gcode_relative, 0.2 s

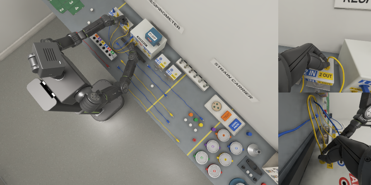R 605 51 54, 72 16 -68, -4 98 19, 0, tips 16 29 105, 14 43 105, 5 38 52, -9 35 47, -18 35 43. L 669 212 141, 33 -60 -73, -88 -48 0, 0, tips 14 -33 104, 13 -48 105, 6 -38 53, -8 -35 48, -18 -34 43. Base. Camera 228 -447 1428, 9 10 -99, 75 -66 0

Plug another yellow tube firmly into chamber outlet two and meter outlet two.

T2 G91 G1 X-0.1 Y-0.3 Z2.4 A0.0 B0.0 C0.0 S0.1
T2 M100 (thumb) -0.7 12.6 2.6
T2 M100 (index) -1.5 -11.7 3.0
T2 M100 (middle) 0.0 1.0 3.1
T2 M100 (ring) 0.1 0.8 5.0
T2 M100 (little) 0.9 2.0 2.7
